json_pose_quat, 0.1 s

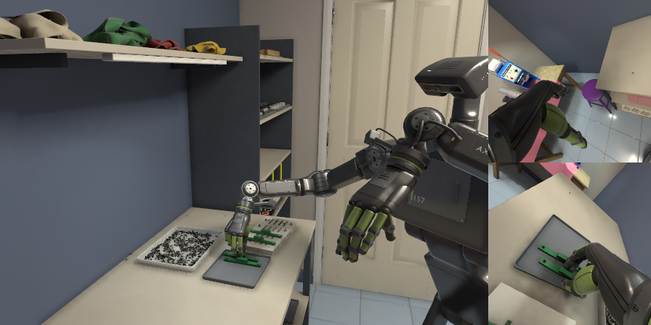R 402 -516 31, 0 0 -100, 80 61 0, 19, tips 15 30 124, 23 64 125, 6 64 125, -10 40 66, -21 39 60. L 488 134 362, 0 0 -100, -100 0 0, 96, tips 15 12 123, 21 -106 124, 4 -106 125, -13 -107 122, -28 -104 102. Base. Camera 970 567 662, -46 -85 -24, -88 48 -1
{"right": {"position": [0.402, -0.516, 0.031], "rotation": [0.001, 0.444, 0.896, 0.001], "gripper": 0.019, "thumb": [0.015, 0.030, 0.124], "index": [0.023, 0.064, 0.125], "middle": [0.006, 0.064, 0.125], "ring": [-0.010, 0.040, 0.066], "little": [-0.021, 0.039, 0.060]}, "left": {"position": [0.488, 0.134, 0.362], "rotation": [0.000, 0.707, -0.707, -0.001], "gripper": 0.096, "thumb": [0.015, 0.012, 0.123], "index": [0.021, -0.106, 0.124], "middle": [0.004, -0.106, 0.125], "ring": [-0.013, -0.107, 0.122], "little": [-0.028, -0.104, 0.102]}, "base": [0.000, 0.000, 0.000]}

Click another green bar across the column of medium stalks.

{"right": {"position": [0.403, -0.515, 0.025], "rotation": [-0.001, 0.443, 0.897, 0.000], "gripper": 0.020, "ring": [-0.010, 0.040, 0.065], "little": [-0.022, 0.039, 0.059]}, "left": {"position": [0.489, 0.133, 0.362]}}
